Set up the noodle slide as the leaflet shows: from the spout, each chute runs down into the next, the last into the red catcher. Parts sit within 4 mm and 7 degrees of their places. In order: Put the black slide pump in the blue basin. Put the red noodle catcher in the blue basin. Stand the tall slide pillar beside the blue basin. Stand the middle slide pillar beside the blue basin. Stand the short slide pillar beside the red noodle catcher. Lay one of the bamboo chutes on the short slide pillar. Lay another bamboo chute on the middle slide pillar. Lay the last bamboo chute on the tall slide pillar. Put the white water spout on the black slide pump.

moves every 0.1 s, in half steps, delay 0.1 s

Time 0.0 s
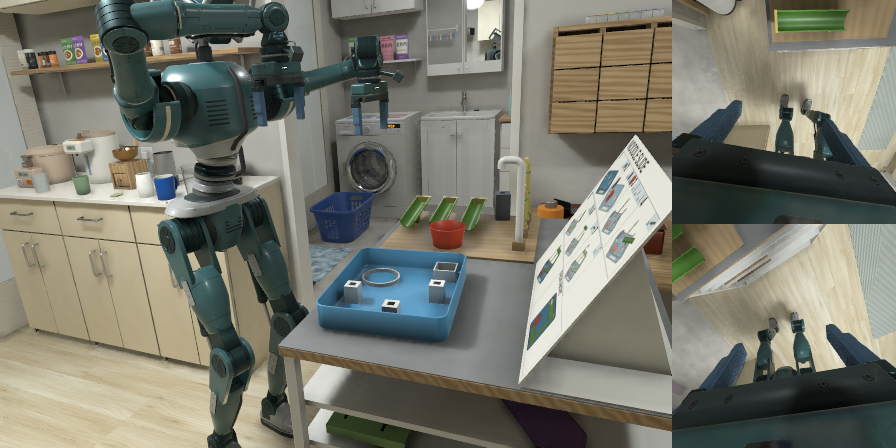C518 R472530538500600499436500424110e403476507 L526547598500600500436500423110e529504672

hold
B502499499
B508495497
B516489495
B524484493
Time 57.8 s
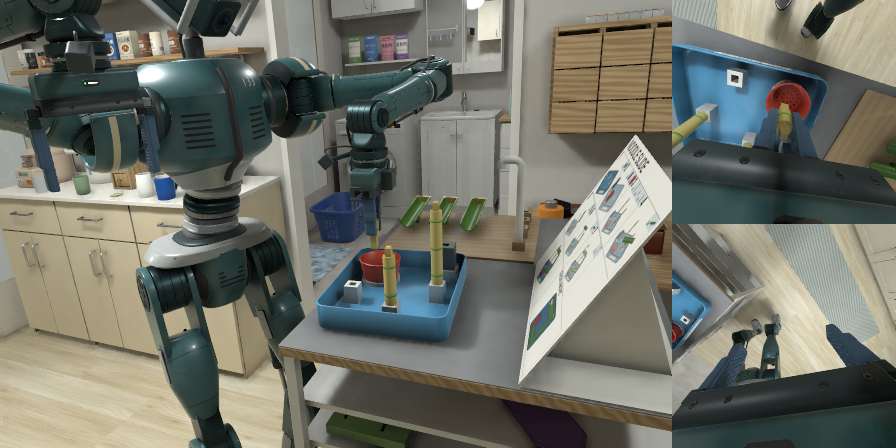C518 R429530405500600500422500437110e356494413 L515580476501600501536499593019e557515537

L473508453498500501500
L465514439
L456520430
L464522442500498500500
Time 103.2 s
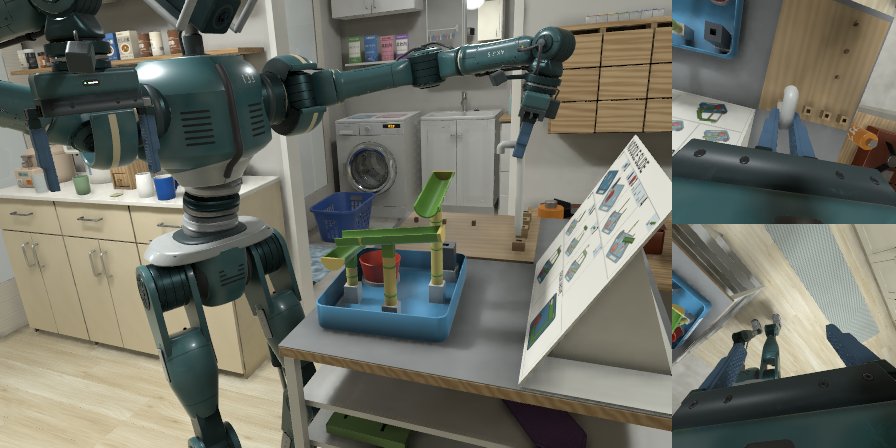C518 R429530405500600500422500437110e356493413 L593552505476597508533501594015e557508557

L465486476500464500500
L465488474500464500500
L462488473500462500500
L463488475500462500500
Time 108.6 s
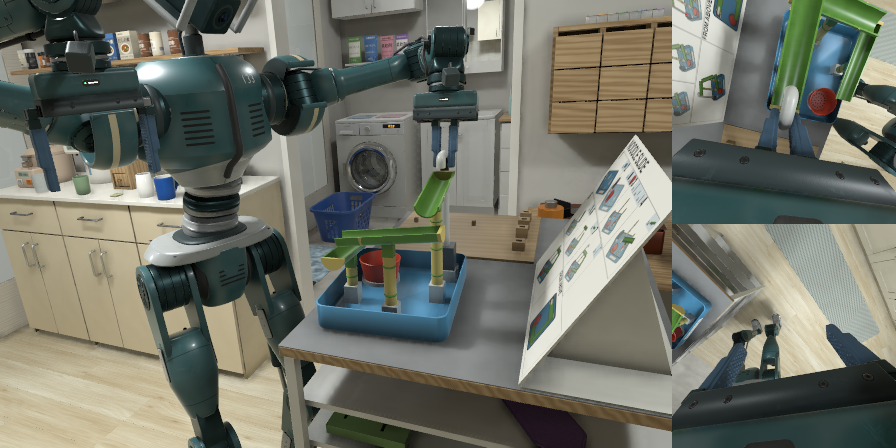C518 R429530405500600500422500437110e356493413 L549549475491596475407501536015e556504563

hold
hold
hold
hold
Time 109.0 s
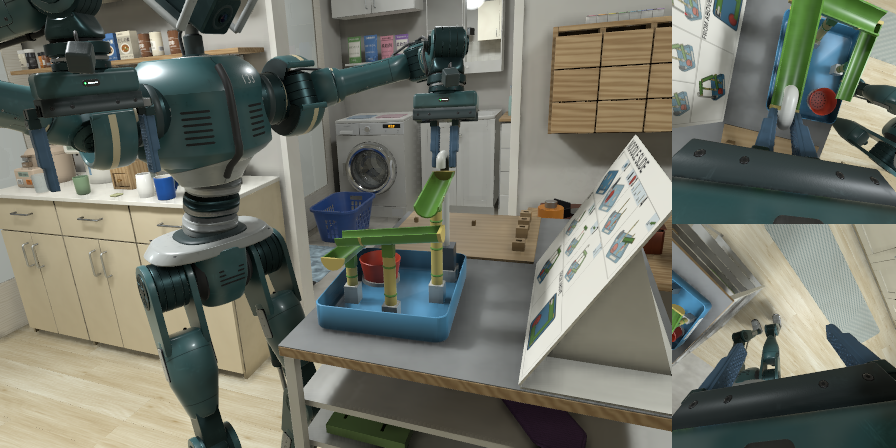C518 R429530405500600500422500437110e356493413 L549549475491596475407500536027e556504563

hold
hold
L500494500
L500480500
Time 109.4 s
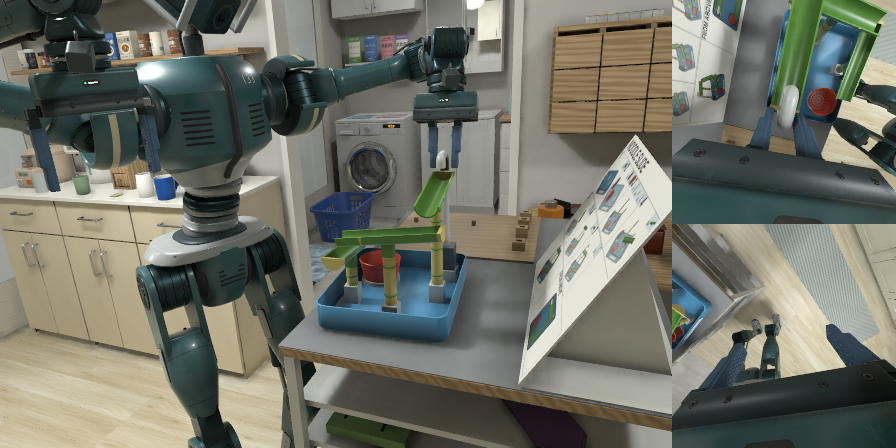C518 R429530405500600500422500437110e356493413 L549548475491596475407500536027e556504563

L500464500
L500448500
L497444503503502501500
L490448511504506500500
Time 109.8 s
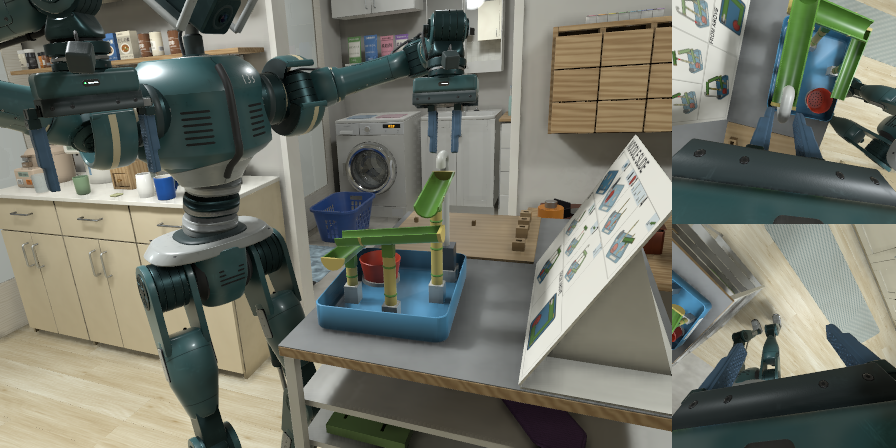C518 R429530405500600500422500437110e356493413 L549539475491597476407500536027e555501562

L474462526507514497533
L459474546512522493500
L447482560516530491500
L443488564518534490500
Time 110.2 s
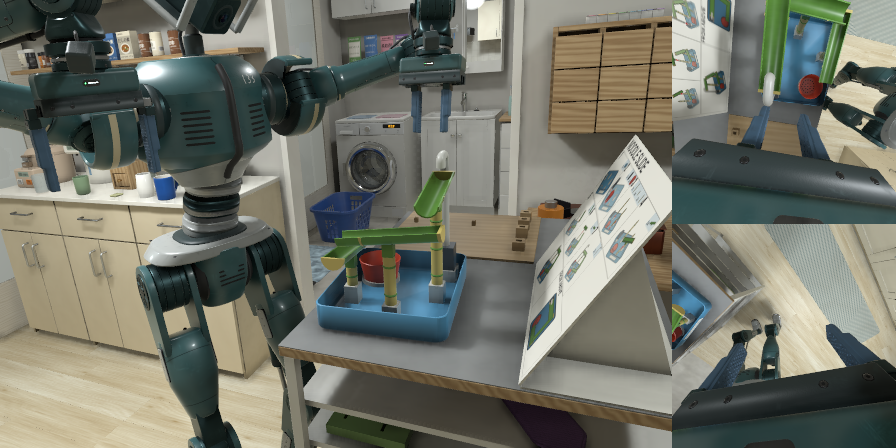C518 R429530405500600500422500437110e356493413 L540532486493599487415501553053e554499565

L443492564518532490500e492486517
L445492563518532490500
L451492554514528492500
L467494538510520493500
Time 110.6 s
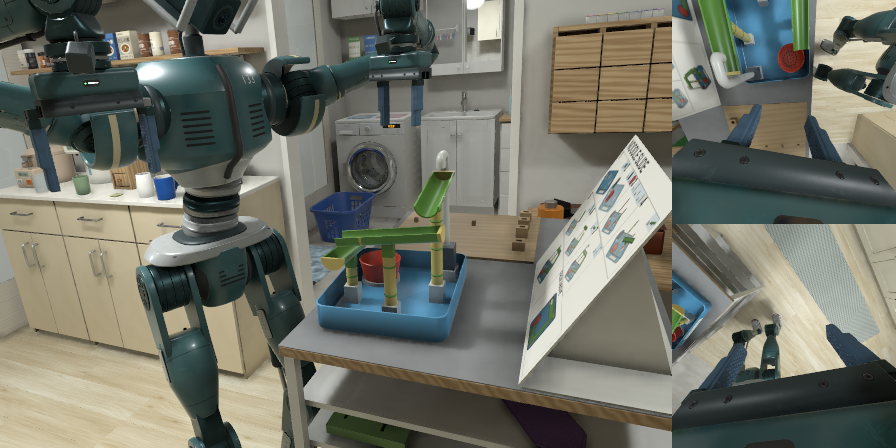C518 R429530405500600500422500437110e356493413 L530531498498600497427501568060e553497568

L481498521505510496500
hold
hold
L500500500
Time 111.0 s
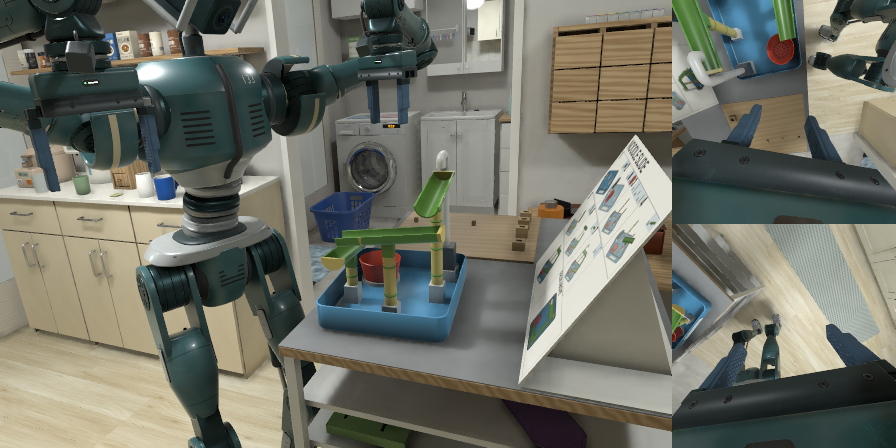C518 R429530405500600500422500437110e356493413 L528531500500600499430501572060e553496569

hold
hold
hold
hold
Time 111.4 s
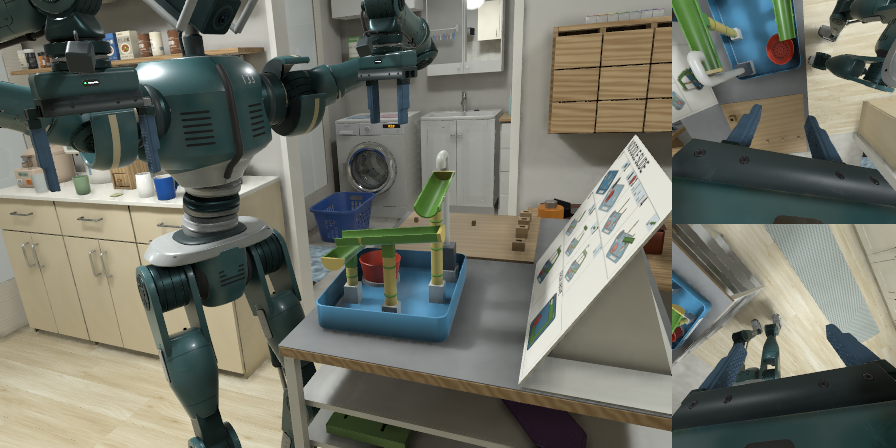C518 R429530405500600500422500437110e356493413 L528531500500600499430501572060e553496569

hold
hold
hold
hold
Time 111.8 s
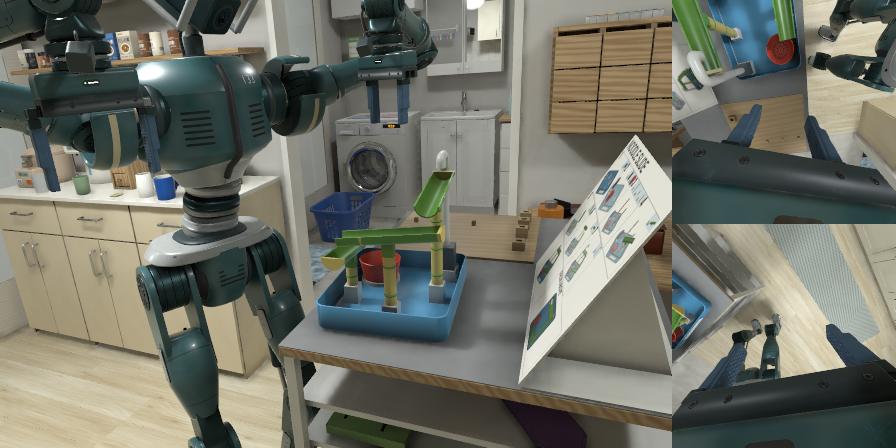C518 R429530405500600500422500437110e356493413 L528531500500600499430501572060e553496569

done
